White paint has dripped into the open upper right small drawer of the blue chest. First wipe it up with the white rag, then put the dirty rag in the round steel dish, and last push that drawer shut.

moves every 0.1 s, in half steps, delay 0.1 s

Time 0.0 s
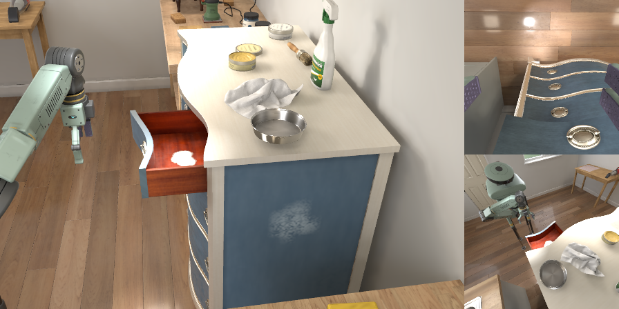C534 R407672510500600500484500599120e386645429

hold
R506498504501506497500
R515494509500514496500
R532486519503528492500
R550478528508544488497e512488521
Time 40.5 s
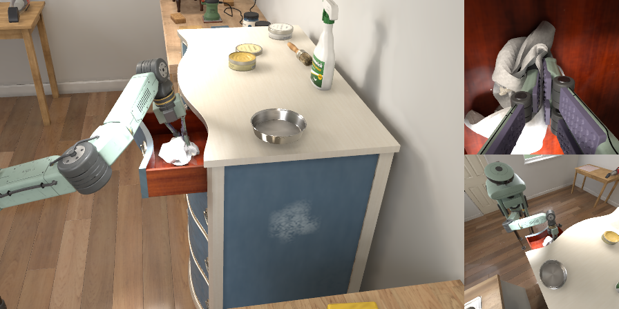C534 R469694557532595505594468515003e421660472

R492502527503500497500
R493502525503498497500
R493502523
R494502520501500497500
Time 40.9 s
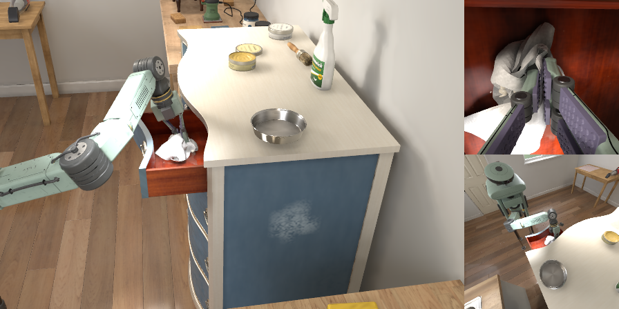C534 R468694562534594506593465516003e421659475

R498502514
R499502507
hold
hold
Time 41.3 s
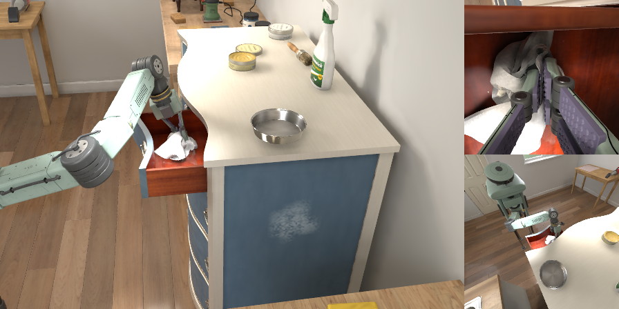C534 R467694564535593506592465515003e421659476

hold
hold
hold
hold
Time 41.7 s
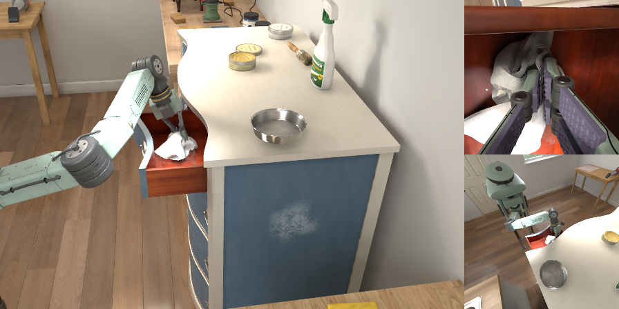C534 R467694564535593506592464515003e421659476

hold
hold
hold
hold
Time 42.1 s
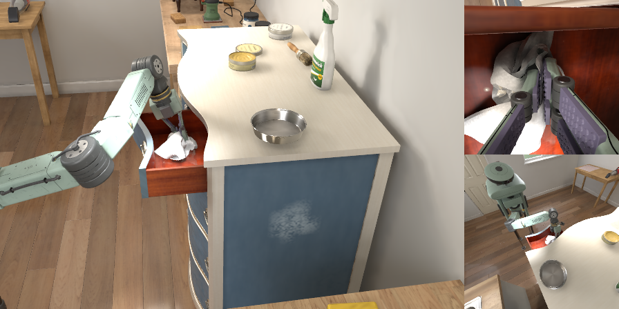C534 R467694564535593506592464515003e421659476

hold
hold
hold
hold
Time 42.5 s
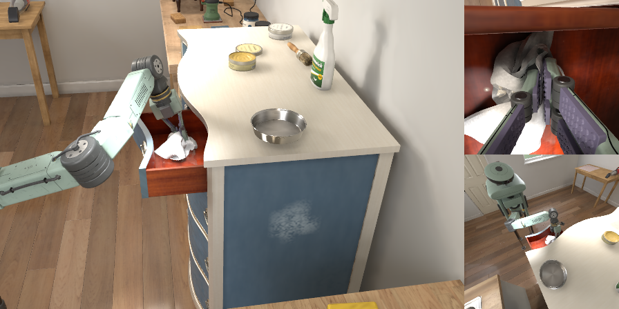C534 R467694564535593506592464515003e421659476

hold
hold
hold
hold
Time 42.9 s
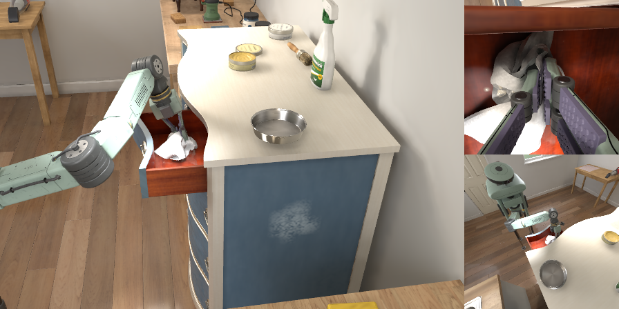C534 R467694564535593506592464515003e421659476

hold
hold
hold
hold
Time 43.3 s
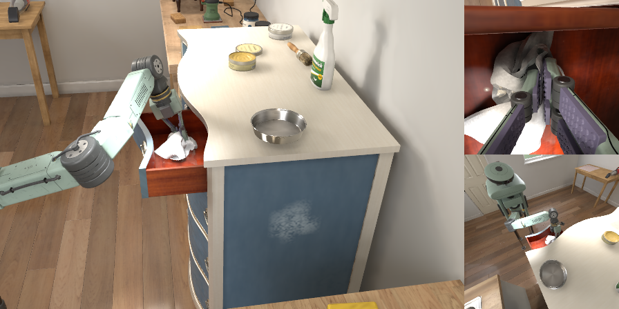C534 R467694564535593506592464515003e421659476

hold
hold
hold
hold
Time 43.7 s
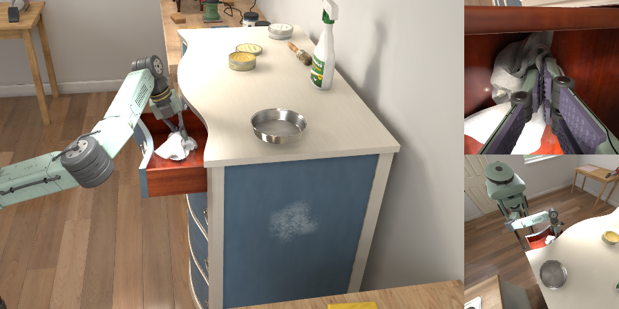C534 R467694564535593506592464515003e421659476

hold
hold
hold
hold
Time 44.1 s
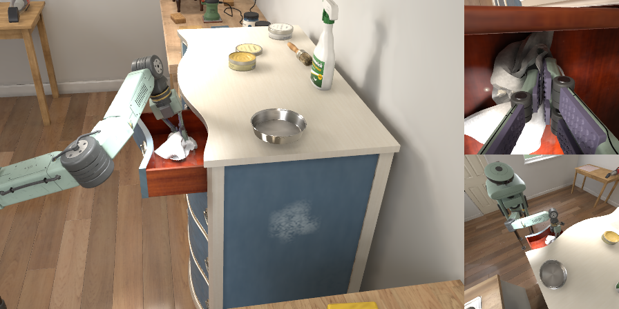C534 R467694564535593506592464515003e421659476

hold
hold
hold
hold
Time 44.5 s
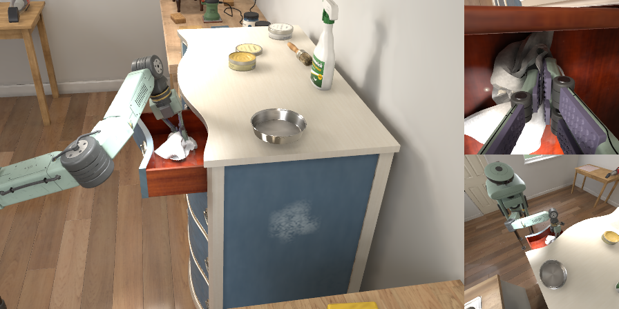C534 R467694564535593506592464515003e421659476

hold
hold
hold
hold
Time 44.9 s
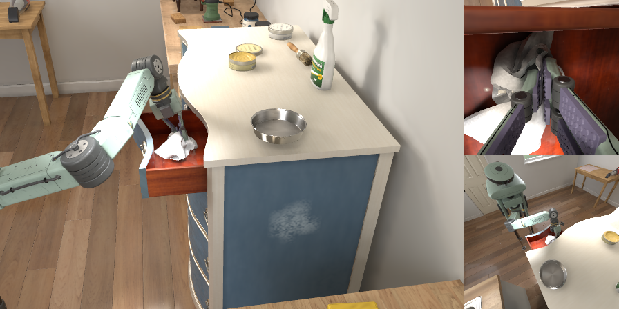C534 R467694564535593506592464515003e421659476

hold
hold
hold
hold
